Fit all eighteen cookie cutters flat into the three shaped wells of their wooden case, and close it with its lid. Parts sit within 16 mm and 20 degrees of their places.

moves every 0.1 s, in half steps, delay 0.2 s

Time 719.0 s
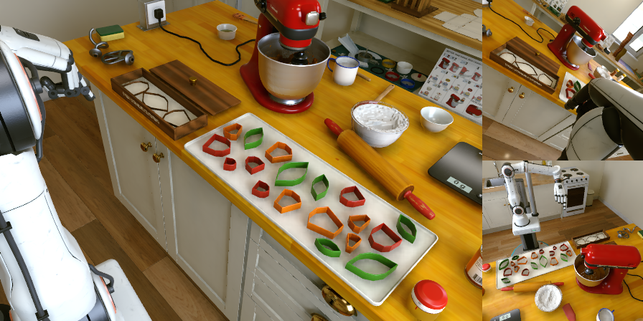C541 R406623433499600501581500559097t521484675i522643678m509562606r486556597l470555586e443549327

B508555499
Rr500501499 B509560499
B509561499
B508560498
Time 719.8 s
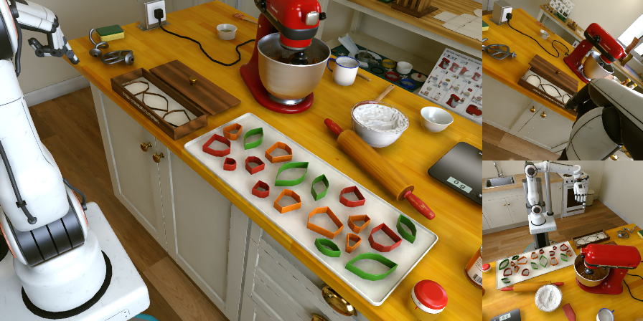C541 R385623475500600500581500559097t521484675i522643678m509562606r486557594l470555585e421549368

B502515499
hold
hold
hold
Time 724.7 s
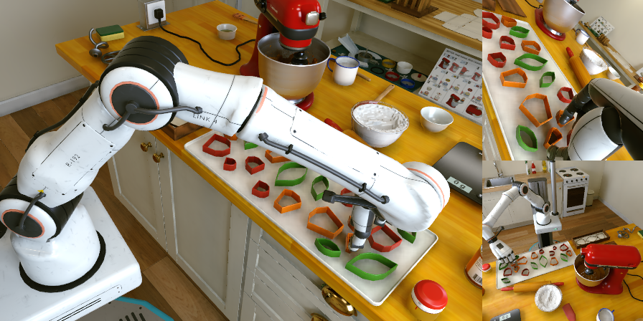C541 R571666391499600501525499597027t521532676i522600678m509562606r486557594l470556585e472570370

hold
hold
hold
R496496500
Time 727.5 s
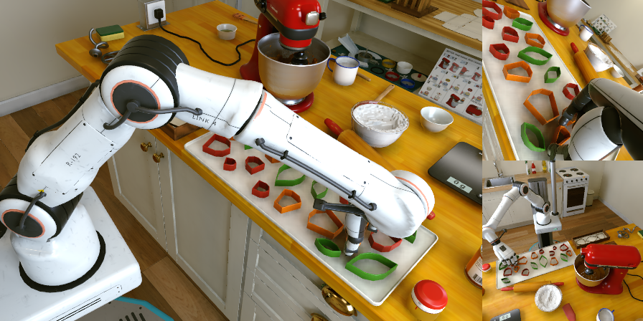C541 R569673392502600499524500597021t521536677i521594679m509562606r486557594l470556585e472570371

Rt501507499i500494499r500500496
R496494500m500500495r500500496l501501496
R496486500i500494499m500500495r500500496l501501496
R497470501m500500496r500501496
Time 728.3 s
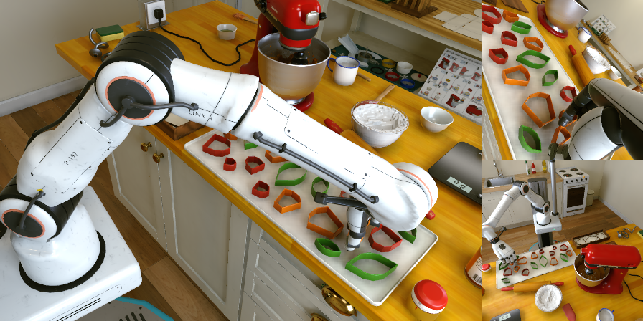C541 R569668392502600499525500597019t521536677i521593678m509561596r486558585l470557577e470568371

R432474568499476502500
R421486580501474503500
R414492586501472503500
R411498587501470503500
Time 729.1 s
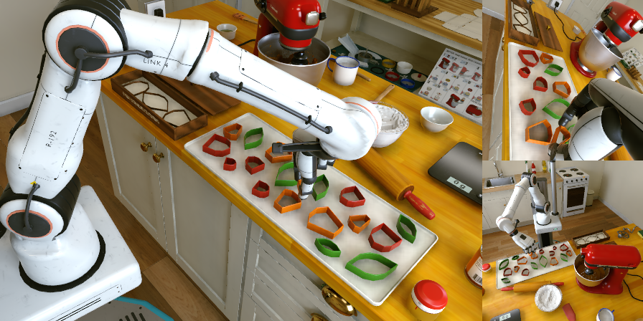C541 R540659420503600500491501600020t521537677i521593678m509563591r486559582l469559574e452557381

R411498587501470503500
R411498587501470503500
R414500586503470503500
R413500588503470503500
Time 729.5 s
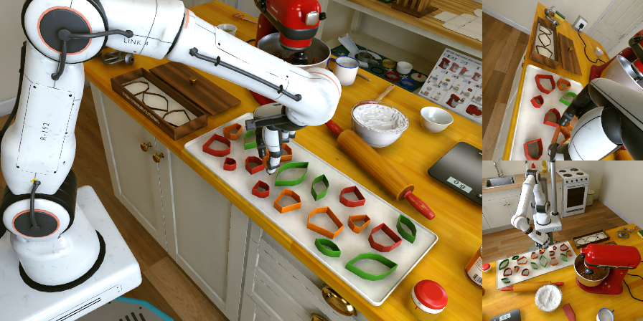C541 R521659439503600499468502595020t521537677i521593678m509563591r486560582l469559574e444554386

R413500588501472503500
R412498586501472503500
R411498587503470503500
R414500586503470503500
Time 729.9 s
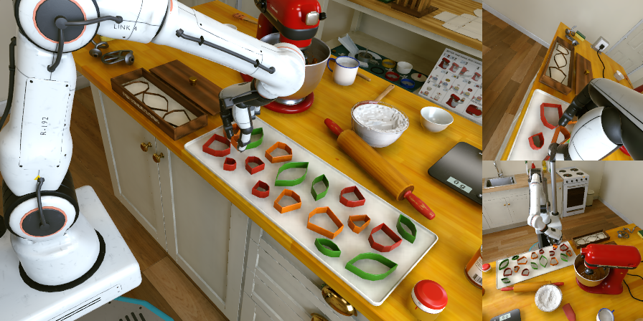C541 R502659458502600499448502585020t521537677i521593678m509563591r486560582l469559574e439553390

R414500586501470503500
R412502586502472501500
R415504584504472501500
R419510580503472503500
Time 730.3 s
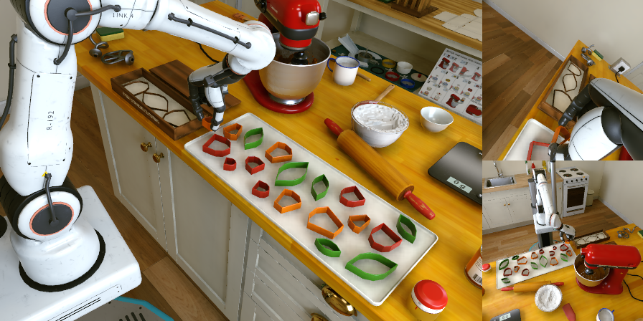C541 R483659477502600499430502571020t521537677i521593678m509563591r486560582l469559574e437554397

R426514572503476503500
R446516554503482503500
R466514532504490501500
R483510515504494501500
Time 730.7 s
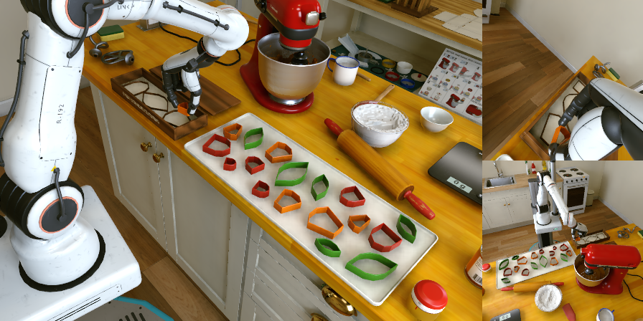C541 R465661495501600499417502555020t521537677i521593678m509563591r486560582l469559574e437557406

R494504504
hold
hold
hold
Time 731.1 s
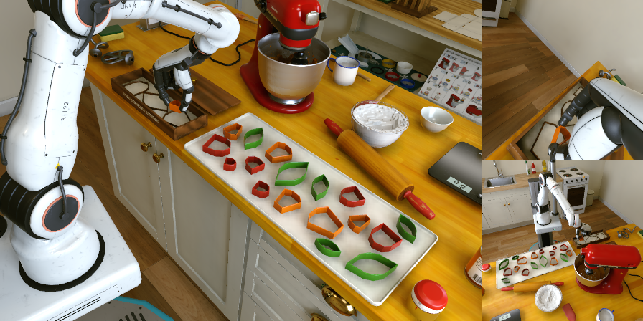C541 R460663499501600500414501550020t521537677i521593678m509563591r486560582l469559574e438558410

hold
hold
R502498494
hold
hold
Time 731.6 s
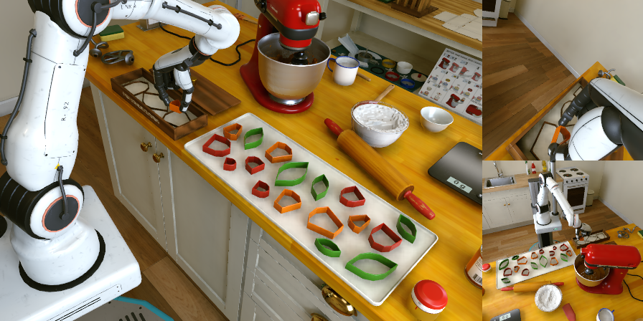C541 R460663499501600500414501551020t521537677i521593678m509563591r486560582l469559574e438558410

hold
R500498496501500503500
R500498494503498503500
R500500494
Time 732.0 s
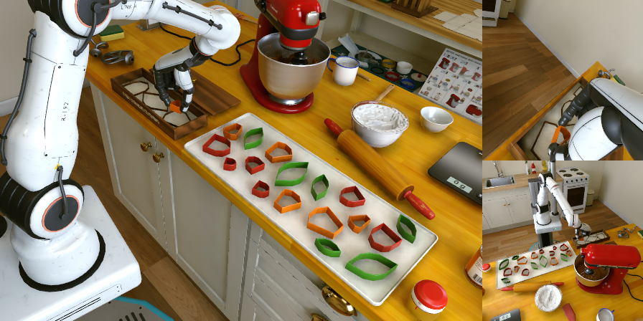C541 R460663499500600500414500551020t521537677i521593678m509563591r486560582l469559574e438558410

R500504496
R500510496
R500516496
R499520497
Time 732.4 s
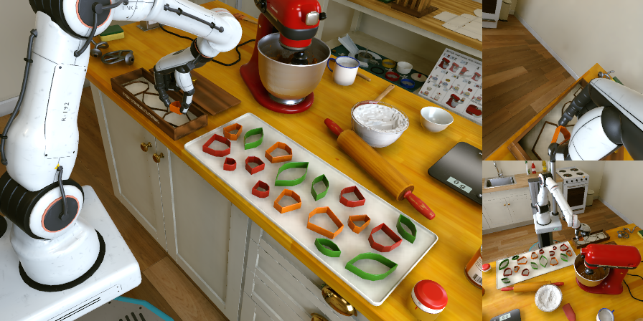C541 R460664499499600501413499550020t521537677i521593678m509563591r486560582l469559574e438558410

R501522498
R501520498
R499518497
R499510497
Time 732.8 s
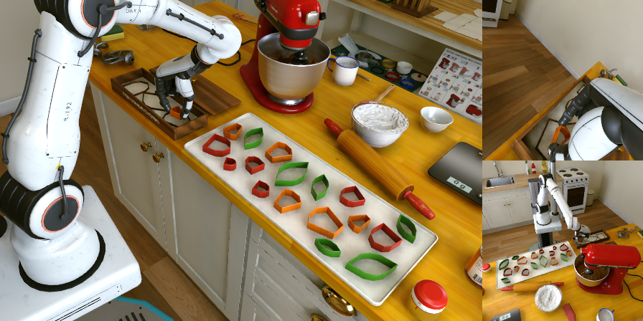C541 R460669499499600501413499550020t521537677i521593678m509563591r486560582l469559574e439559411

R499504497
hold
hold
hold
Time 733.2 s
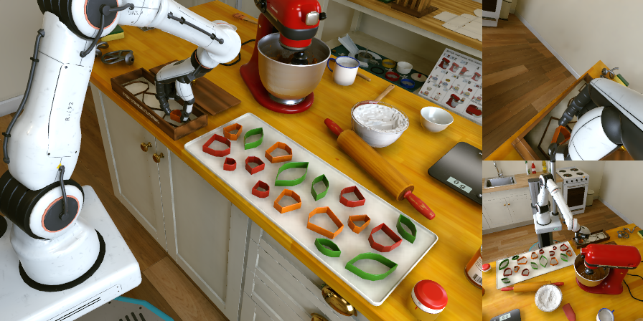C541 R460672499499600501413499550020t521537677i521593678m509563591r486560582l469559574e440560412

R501500496t500503499i501497499
Rt500499500i500499500
R499498497i500501500
R499492497t500499500i500502500
R499482497t500498500i500502500
R501470496t500497500i500503500
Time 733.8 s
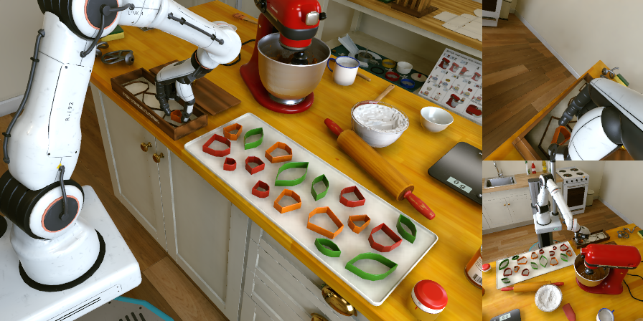C541 R460672499499600501413499550022t521535677i521594678m509563591r486560582l469559574e440560412

R505458493500502500500t500496500i500506500m500498504r500498503l501498503
R510452487500506500500t500498500m500499507r500497505l501497504
R526460467500514500500m500500509r500496505l501497505
R544476444500522500500m500501509r500499507l501498504
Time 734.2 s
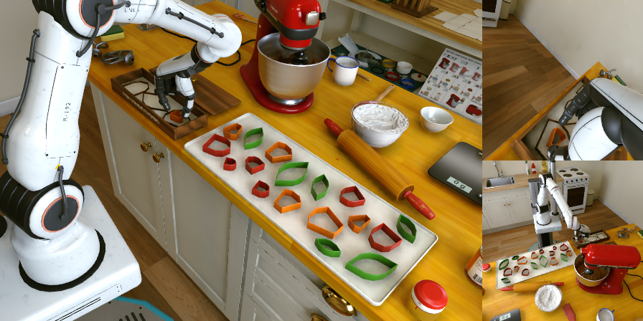C541 R461666498499600501414499550026t521532677i522599678m509562592r486559583l469558575e439558410

R563488422500530500500i500499500m500500503l500500502
R575494409500534500500m499500503r500501505l501500503
R579498404497536501500m499500502
R581498403497538501500m500500503l501500502
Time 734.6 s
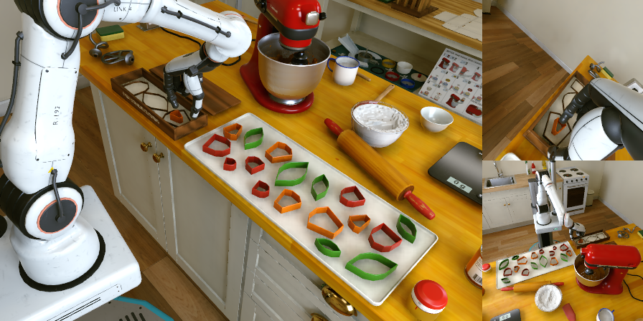C541 R470660487500600502423498564029t521532677i522602678m509562603r486556591l470555581e436555401

R581500403498540499500l500501502
R582500401497538497500
R582500401496538499500
R579500404496538499500
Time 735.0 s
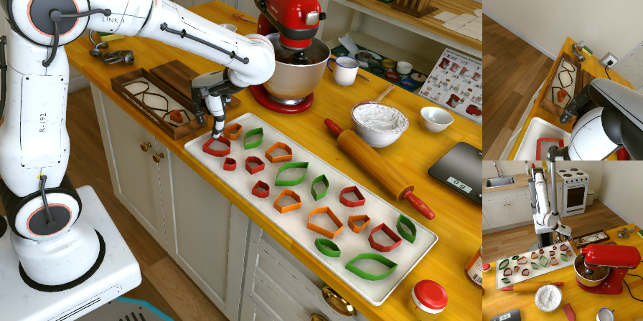C541 R488660467499600503445497583028t521532677i522601678m509561605r486557594l470555583e435552391

R581498405496538499500
R581498405496538499500
R581500403496538499500
R582500401494538498500
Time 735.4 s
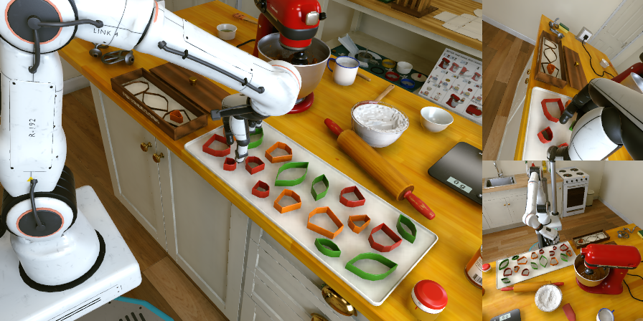C541 R506660446499600503471497596028t521532677i522601678m509561605r486557594l470556584e435552385

R581500403494538498500
R581500403496540499500
R581500405497538497500
R581500405497538497500
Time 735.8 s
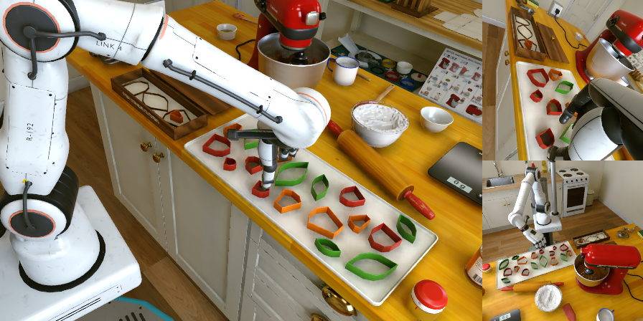C541 R525660425499600502501498600028t521532677i522601678m509561605r486557594l470556584e439553381

R583504406496538499500
R581508405496538499500
R577516408497538497500
R569522418497534497500
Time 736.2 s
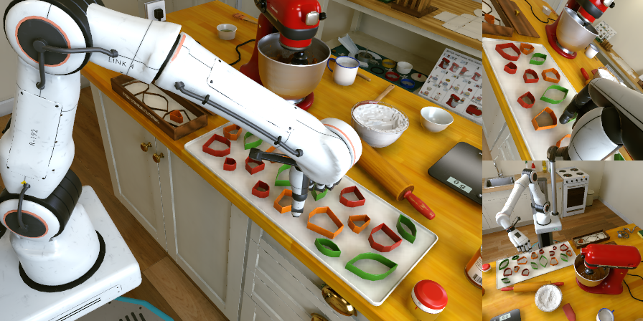C541 R543660405499600501530499596028t521532677i522601678m509561605r486557594l470556584e446555377

R552526439497526497500
R535526460497516497500
R517518483497508497500
R506508496
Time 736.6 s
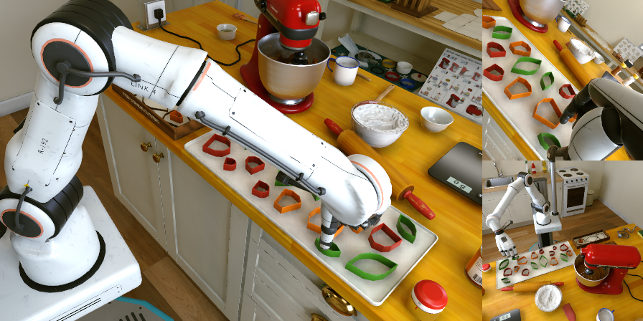C541 R558665388499600501552500585028t521532677i522601678m509561605r486557594l470556584e454559372

hold
hold
hold
hold
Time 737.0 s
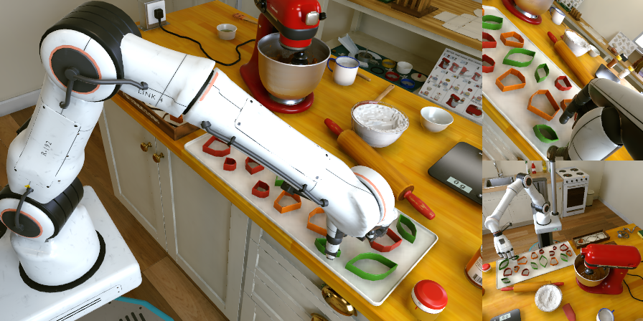C541 R561668385500600500555500583028t521532677i522601678m509561605r486557594l470556584e456559371

R498500499
Rt500504500i499496500
Rt500506500i499494500
R497498501i500493500
Rt500505500i500494500
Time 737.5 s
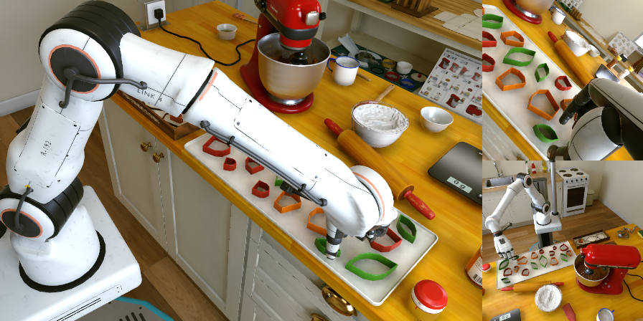C541 R561668385500600500555500583025t521534677i521599679m509561605r486557594l470556584e456559371

R497498501499500497500t500501499i500497499
R497498501t501505499i501493498m500500498r500500498l500500498
Rt500502500i500499500m499500500r500500501l500500501
R497502501t500501500i500499500r500501500l501500500
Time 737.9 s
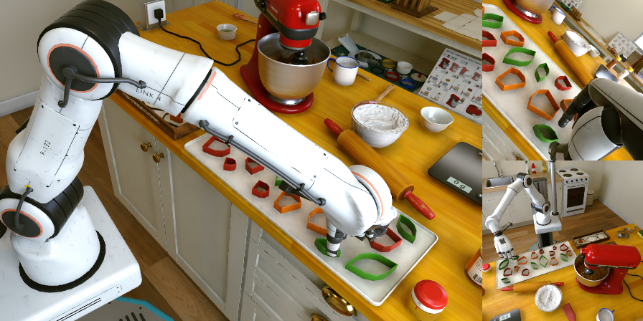C541 R561668385501600500555500583016t521539676i522592678m509562605r486557594l470556584e455559371

R497504501t500504499i500496499m500500497r500501497l501501498
R498510499t500500501i500501500m500501501r500500501l501500500
R498516499t500499501i499503501r500499501l500499501
R498520499m500500502
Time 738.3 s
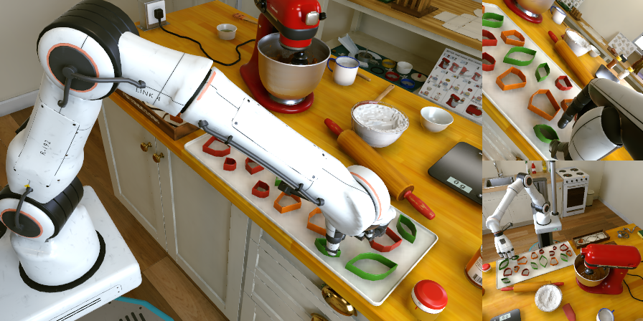C541 R561668385501600500555500583010t522543676i522588677m509561603r486558592l470556583e455559371

R497518501i500501500m499500500
R497512501
R498506499
R498502499
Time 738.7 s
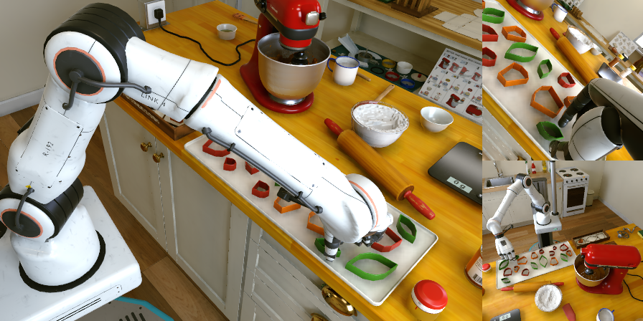C541 R560673385501600500555500583014t521541677i522592678m508562605r486557593l470555584e457560371

hold
hold
Ri501500500m499500500
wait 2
R497498501m499500500
R497498503i501500500
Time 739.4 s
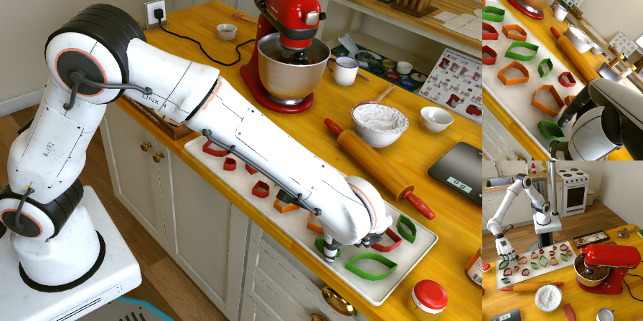C541 R560674385501600500555500583014t521541677i524591678m507562605r486557593l470555584e457560371

hold
Ri501501500
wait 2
Rt500506500i499498500
Ri499498500m499500500
Rt500506500
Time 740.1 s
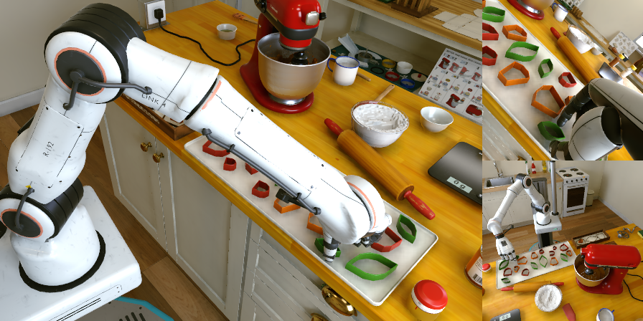C541 R560673386501600500555500583014t521541677i525592678m507562605r486557593l470555584e457560371

Rt500505500i500497500
Rt500505500
Rt500502499i499500499m501500500
Rt500504498i499497498m501500497r500501498l500501498
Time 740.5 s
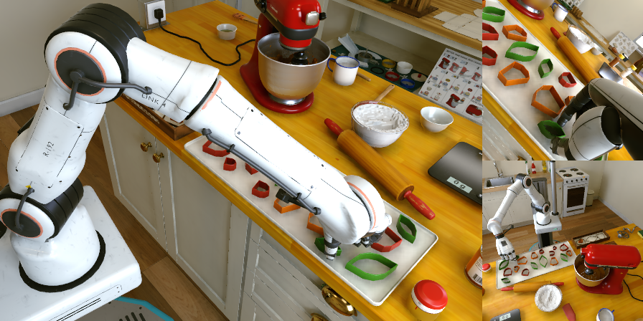C541 R560673386501600500555500583007t522548677i525590678m506562605r486557593l470555584e457560371

Rm501500495r500500496l501501496
R498496499i499496499m501500495r500500496
R498490499m501500496r500500496l501501496
R497476501m501500496r500501496
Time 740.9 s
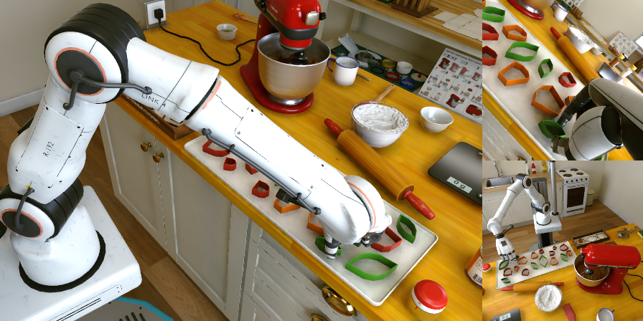C541 R560673386501600500555500583005t521549676i524590677m507562602r486557591l470556582e457560371

R497460503m501500496l500501497
R491448512i499496499m501500496r499501497l500501498
R477444525500502500500t500504499l500501498
R459452548r499502498
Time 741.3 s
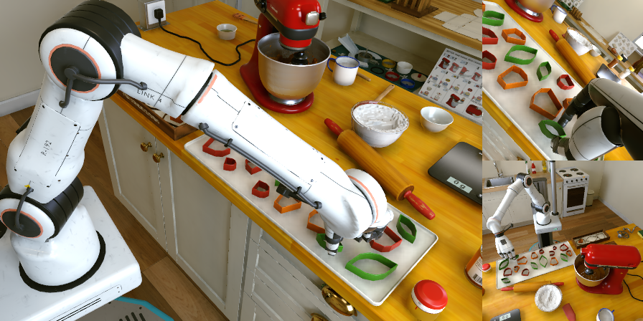C541 R560669386501600500555500583005t521549676i523590677m509562597r486558586l470557578e455559371

R439468573500504500500t500505499m500501499r500502498
R424484588499504502500i500495499m500501498r500502498l500500499
R417492596499504502500r500501498
R419496597i501495499m500500498l501500499
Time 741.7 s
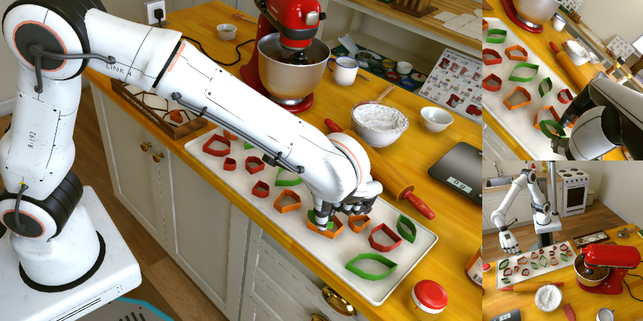C541 R552659396502600500557499582005t521549676i522590677m509563594r486559584l469558576e443554376

R417498596502504501500
R416498598502506501500
R416496598
R416496598502504501500
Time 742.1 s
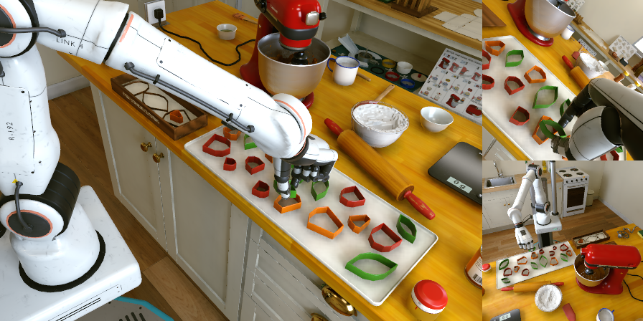C541 R533659417501600499560500580006t521549676i522590677m509563592r486560582l469558575e425550379

R417498596502504501500
R416498598502504501500
R418498599501504503500
R422498594501504503500
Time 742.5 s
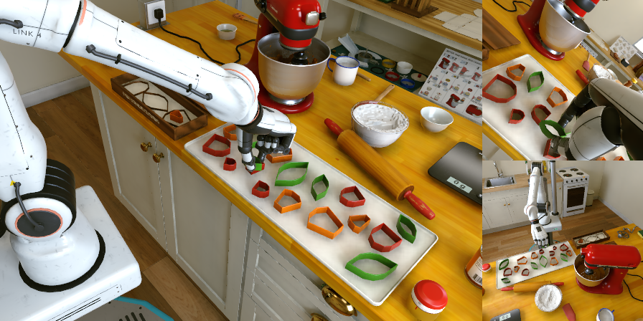C541 R515659438502600499563500578006t521549676i522590678m509563591r486560582l470558575e411550377

R426498589504504501500t499505499l500500499
R429498581504504501500
R430498580
R431500580502504501500
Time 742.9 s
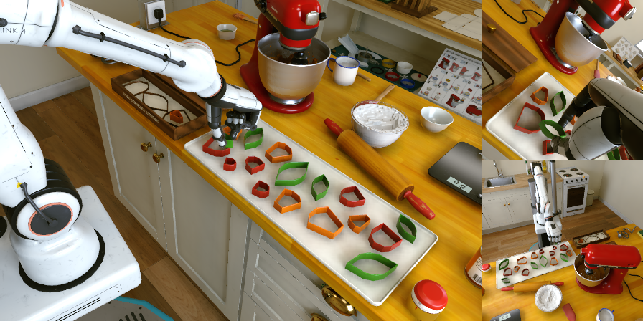C541 R497659458501600498566501575006t520549676i522590678m509563591r486560582l469558574e407550372

R429500586
R425500591504504501500
R420500593503506503500
R417500596
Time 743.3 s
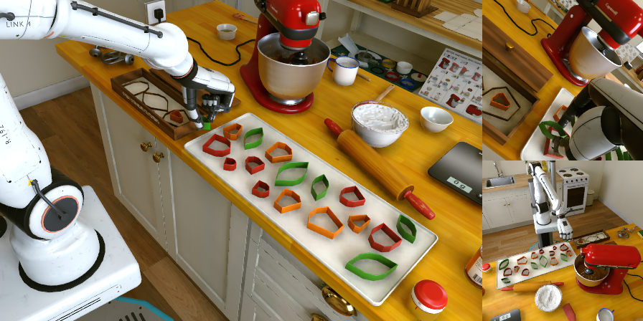C541 R481658476502600498567500574005t519549677i522590678m509563591r486560582l469558574e411550372

R418502599502504501500
R419504597502506501500
R420508593
R425514586503504503500
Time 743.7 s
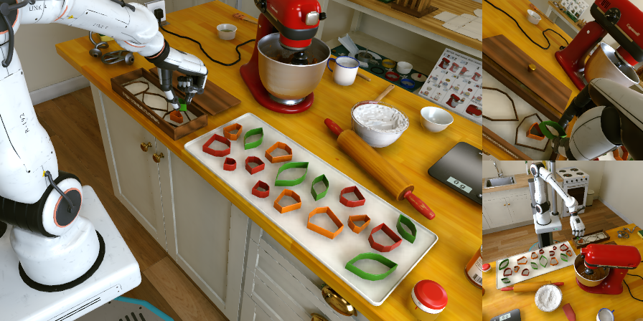C541 R463659497501600499570500571005t519549677i522590678m509563591r486560582l469558574e417550382

R440518571
R457518548
R477514525502500501500
R493508508
